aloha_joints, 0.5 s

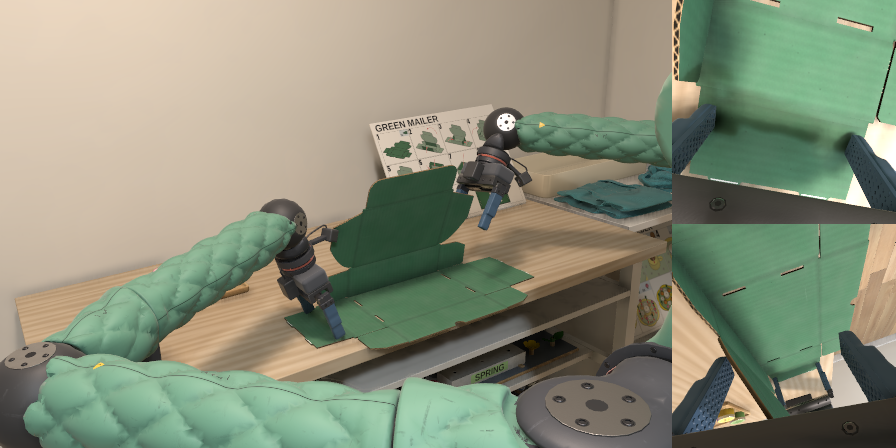R joints 98 57 -89 102 -54 76 -43, 752 -226 132, -12 58 -81, -99 2 16, 90. L joints 88 46 -85 107 99 -78 -32, 755 121 17, -1 -31 -95, -100 3 0, 110. Torso joints 469. Base. Camera -189 614 566, 82 -46 -33, -51 -86 -5
[1.541, 0.797, -1.491, 1.859, 1.725, -1.357, -0.550, 1.00, 1.714, 0.987, -1.558, 1.775, -0.946, 1.330, -0.744, 0.82, 0.469, 0.000, 0.000, 0.000]

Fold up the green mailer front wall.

[1.538, 0.796, -1.496, 1.863, 1.714, -1.348, -0.534, 1.00, 1.696, 0.785, -1.585, 1.349, -0.824, 1.557, -0.855, 0.73, 0.464, 0.000, 0.000, 0.000]
